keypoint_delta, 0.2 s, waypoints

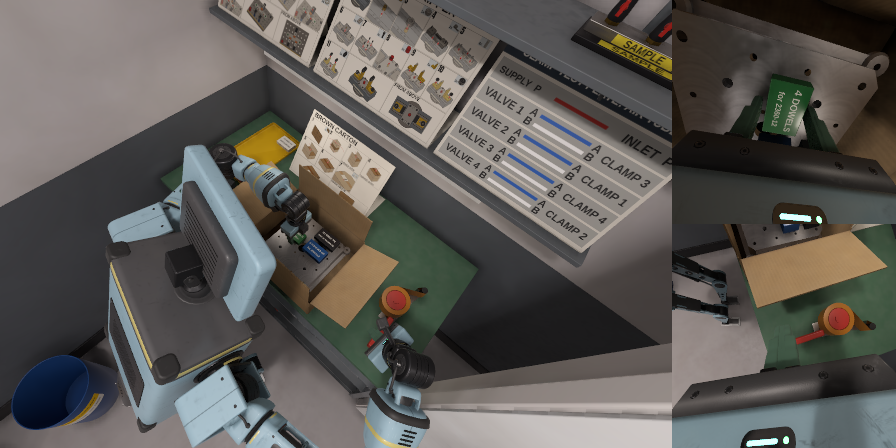R 205 901 173, -21 84 51, 73 -22 65, 0. L -27 1085 557, 3 100 -1, 64 -1 77, 55. Base. Camera 2038, 10 87 49, 99 -11 0

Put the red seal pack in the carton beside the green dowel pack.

R500500500 L495483505 B500500500
